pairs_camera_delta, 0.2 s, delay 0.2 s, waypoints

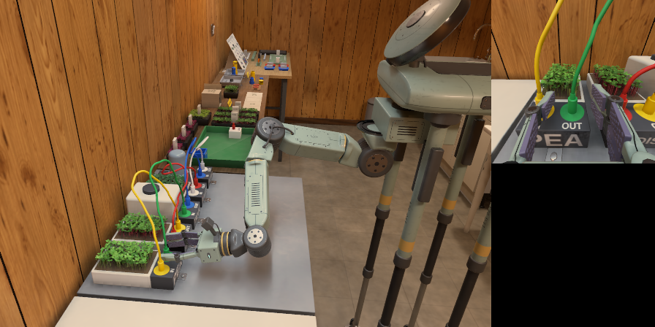R -209 234 1029, -98 11 16, 9 -46 88, 60. Base. Camera 751, 2 -89 -45

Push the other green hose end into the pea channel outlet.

position x=+40 y=-17 z=-9 rotation rx=+0.0 ry=+0.1 rz=+0.4 | base forward=-1 left=+0 turn_left=+0.0
